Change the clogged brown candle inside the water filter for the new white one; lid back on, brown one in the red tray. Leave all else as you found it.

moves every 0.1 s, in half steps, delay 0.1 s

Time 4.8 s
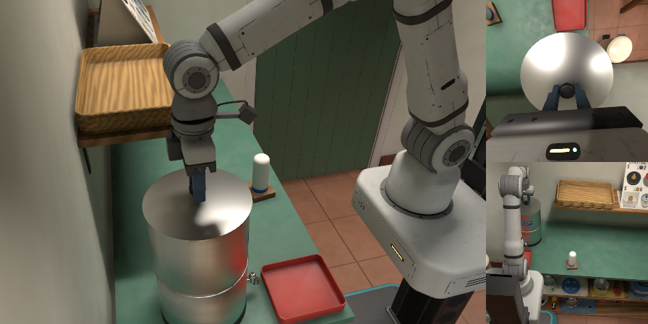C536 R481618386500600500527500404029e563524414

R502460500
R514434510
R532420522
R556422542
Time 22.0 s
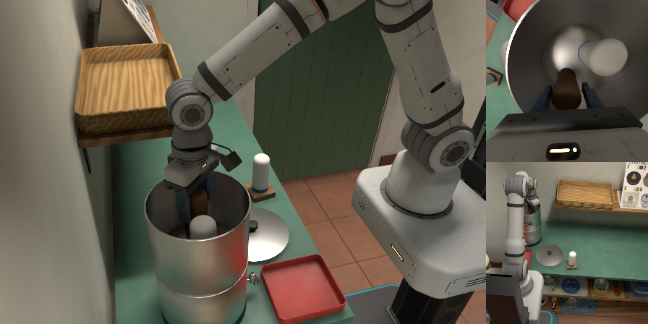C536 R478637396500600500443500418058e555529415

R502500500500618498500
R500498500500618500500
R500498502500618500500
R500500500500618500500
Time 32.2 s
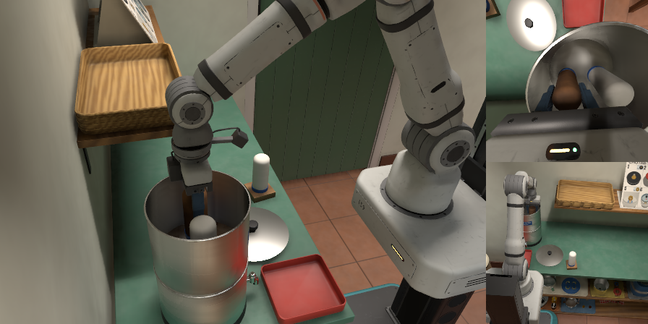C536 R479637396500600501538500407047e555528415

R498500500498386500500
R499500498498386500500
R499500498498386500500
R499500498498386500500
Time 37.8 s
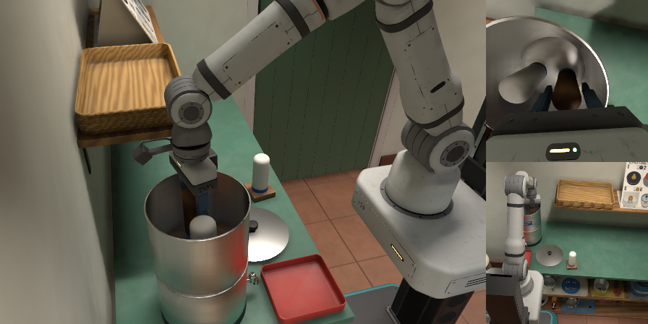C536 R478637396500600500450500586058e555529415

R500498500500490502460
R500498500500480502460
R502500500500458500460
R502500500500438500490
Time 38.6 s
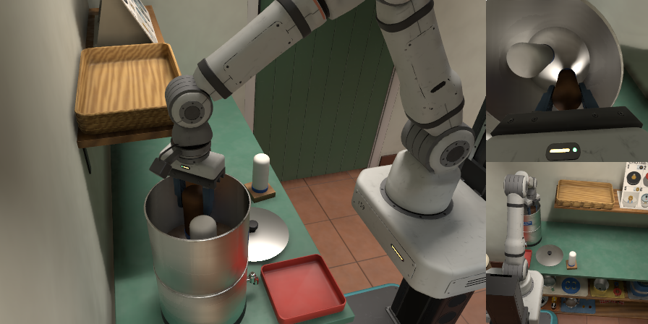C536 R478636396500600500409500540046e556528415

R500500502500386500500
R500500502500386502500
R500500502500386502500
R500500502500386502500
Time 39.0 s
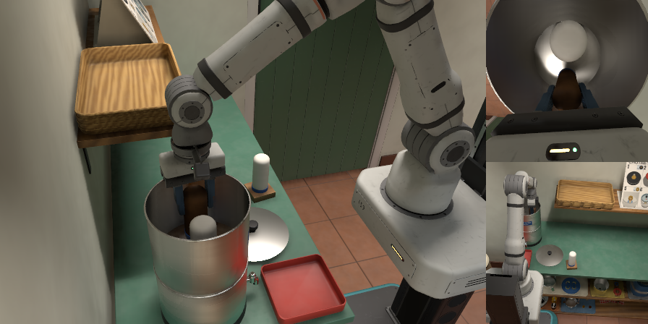C536 R478636396500600500407500463046e556528415

R500500502500384502500
R498500501500384502500
R498500501500386502500
R498500500500386502500
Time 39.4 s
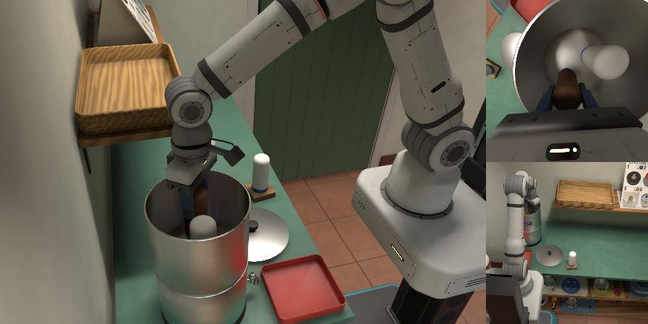C536 R479636396501600500471500404046e556528415

R498500500500386502500
R498500500498386501500
R498502500498386501500
R498502500498384501500
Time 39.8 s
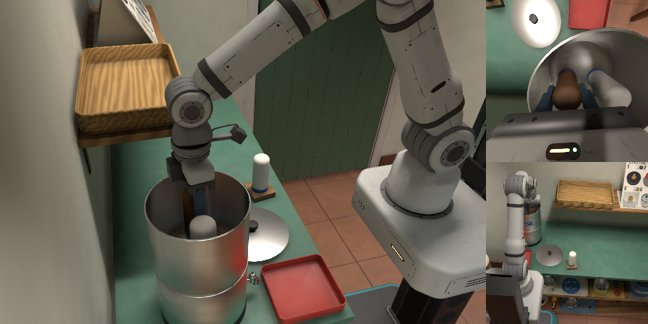C536 R479636396501600501539500408046e556528415

R498502500498384501500
R498500500498390501500
R499496498498416500500
R500490498500444500500
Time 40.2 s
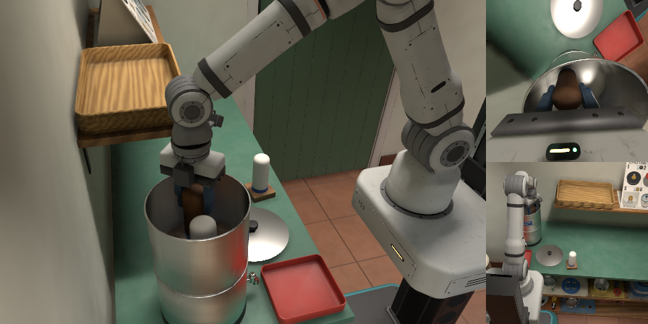C536 R478636396500600500593500463046e556528415

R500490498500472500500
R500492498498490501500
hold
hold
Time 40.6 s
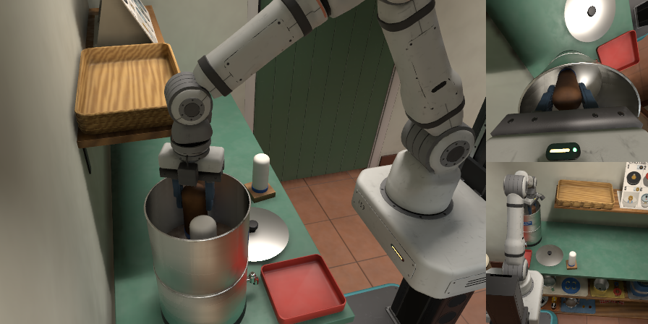C536 R478635396500600500599500489046e556528416

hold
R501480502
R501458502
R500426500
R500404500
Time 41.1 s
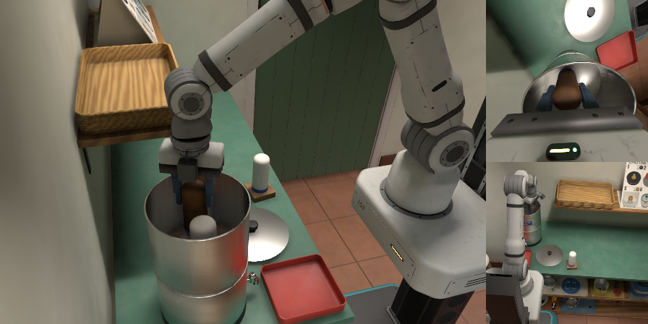C536 R478631396500600500599500488047e558527416

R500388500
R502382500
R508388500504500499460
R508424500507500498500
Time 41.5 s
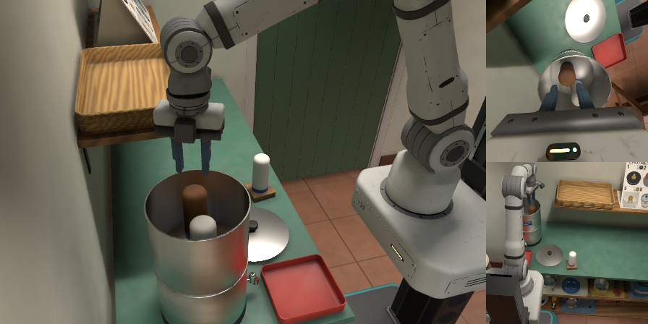C536 R478610396500600500599500488037e565523418

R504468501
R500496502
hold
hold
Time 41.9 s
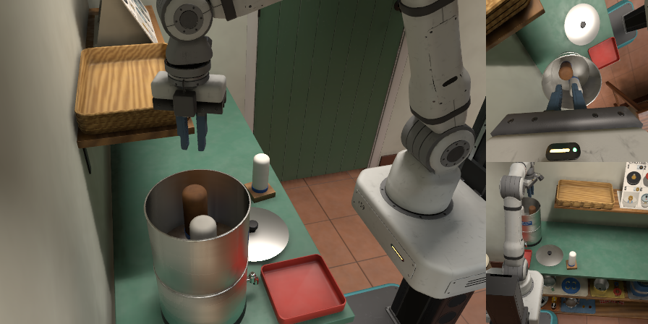C536 R479600396501600503599500488014e567522418

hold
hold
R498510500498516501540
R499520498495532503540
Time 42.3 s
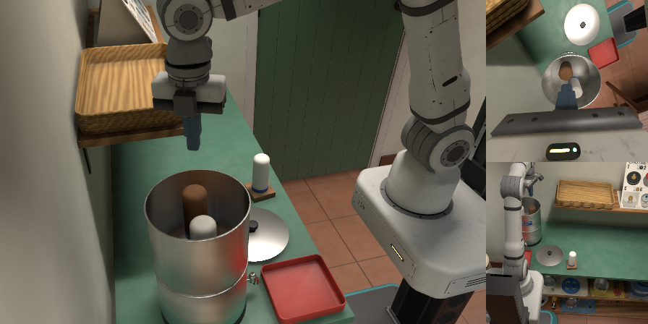C536 R479600396501600503599500488000e567522418

R498528500496540501540
R498532500498540500540
R498536500498540500540
R498540500500538500540
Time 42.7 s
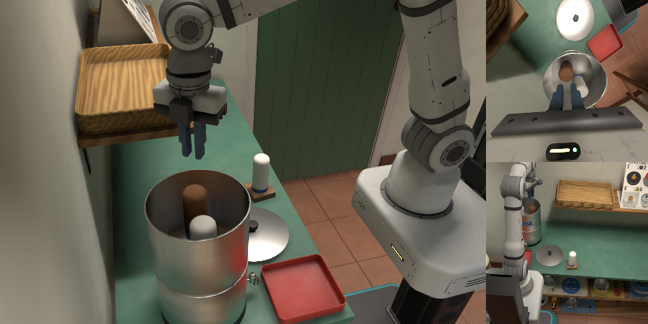C536 R479605396500600500593500464018e566522418

R498542500500538500536
R498542500500540500500
R500542500500540500500
R500542502500540500500
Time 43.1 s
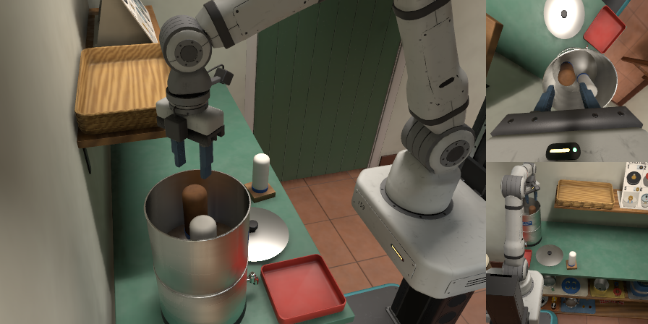C536 R478614396500600500580500440054e564524418

R500542500500540500500
R500542500500540500500
R500542500500538500500
R500544500500538500500
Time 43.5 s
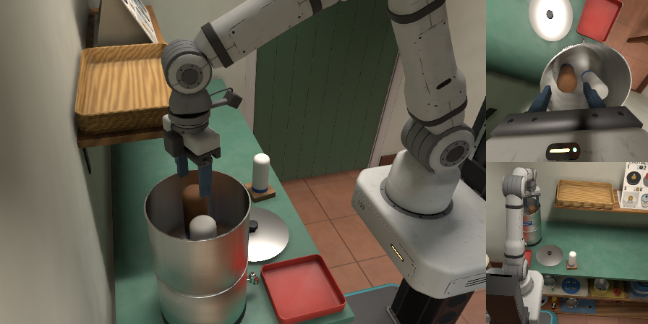C536 R478622396500600500560500420063e561525417

R500546500500540500500
R500546500500540500500
R502542500500540500500
R500536500500536500500
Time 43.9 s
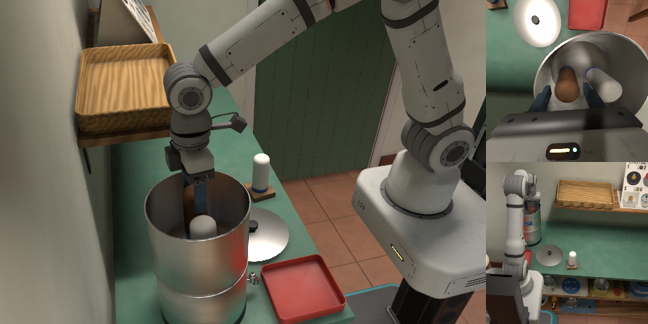C536 R478630396500600500539500408063e558527416

R500520500500524502500
hold
hold
hold
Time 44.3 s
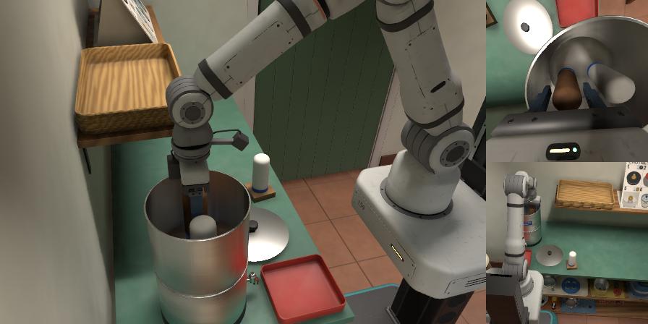C536 R478636396500600500519500402063e556528416

hold
R500500500500500500460
R500500500500500500460
R500500500500500500460
R500500500500500500460
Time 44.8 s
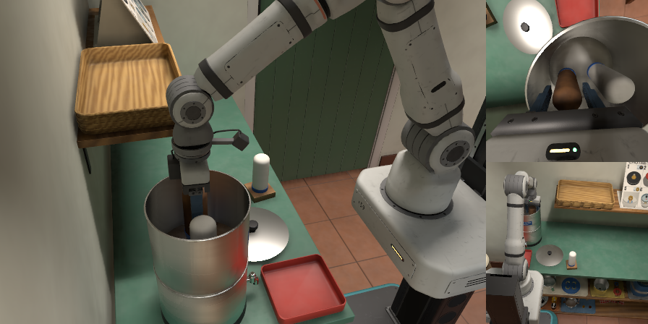C536 R478636396500600500519500402056e556528416

R500498500500500500460
R500498500500500500490
R500498500500500500490
R500498500500500500490
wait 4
R500498500500490500500
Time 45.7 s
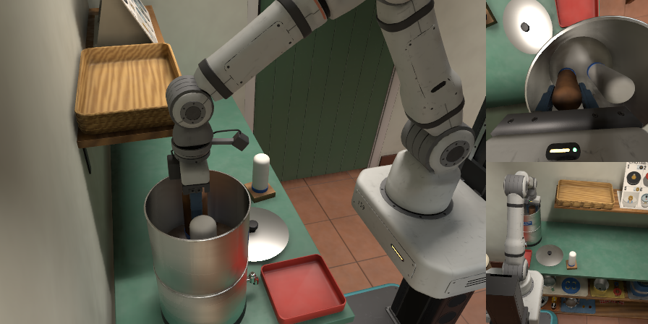C536 R478636396500600500519500402046e556528416

R500498500500478500500
R500498500500458500500
R500498500500432500500
R500498500500406500500
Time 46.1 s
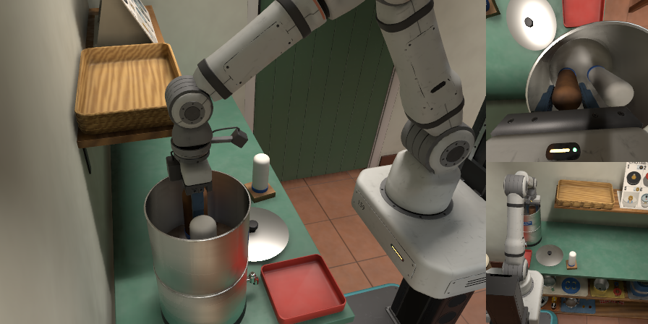C536 R478636396500600500534500406047e556528415

R500500500500388500500
R500500500500382500500
R502498500500384500500
R502494500500406500500
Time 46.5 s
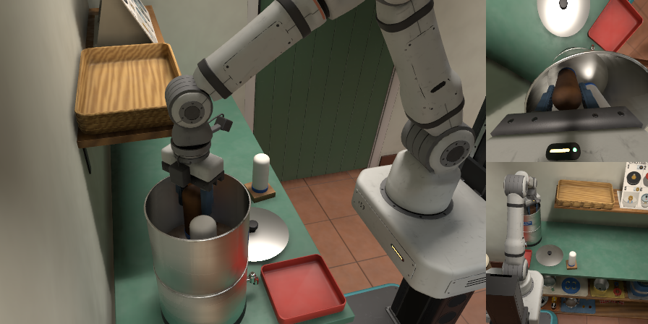C536 R478636396500600500587500451047e556528415

R500488500500436502500
R500486500500464500500
hold
hold
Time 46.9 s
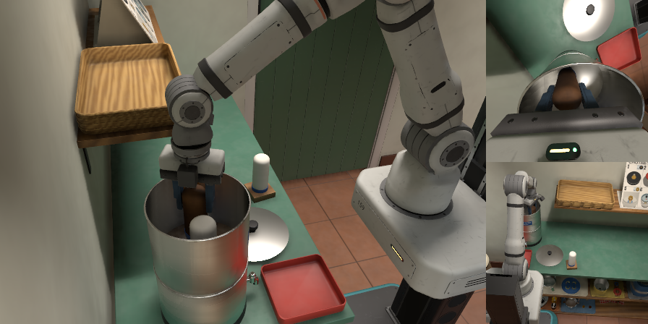C536 R478636396500600500599500485047e556528415

hold
hold
R502482500
R502458500
